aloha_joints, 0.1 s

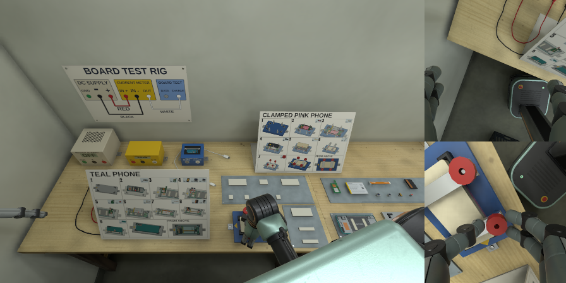R joints -24 -1 114 -1 -90 -134, 286 -232 57, 0 0 -100, -69 72 0, 25, tips 0 -22 145, 12 21 146, -12 21 147. L joints 11 49 113 52 -105 108, 466 408 309, 17 0 -98, 0 -100 0, 126, tips 0 75 145, 12 -74 147, -12 -74 147. Torso joints 879. Base. Head -20 49. Camera 126 -25 833, 62 -22 -76, -34 -94 0
[0.186, 0.858, 1.972, 0.903, -1.838, 1.882, 1.00, 0.000, 0.075, 0.145, 0.012, -0.074, 0.147, -0.012, -0.074, 0.147, -0.414, -0.025, 1.994, -0.023, -1.577, -2.344, 0.20, 0.000, -0.022, 0.145, 0.012, 0.021, 0.146, -0.012, 0.021, 0.147, 0.879, 0.000, 0.000, 0.000, -0.347, 0.856]

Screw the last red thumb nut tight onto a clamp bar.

[0.187, 0.858, 1.972, 0.902, -1.838, 1.882, 1.00, 0.000, 0.075, 0.145, 0.012, -0.074, 0.147, -0.012, -0.074, 0.147, -0.410, -0.028, 1.993, -0.027, -1.581, -2.811, 0.18, 0.000, -0.019, 0.145, 0.012, 0.018, 0.146, -0.012, 0.018, 0.147, 0.879, 0.000, 0.000, 0.000, -0.345, 0.857]
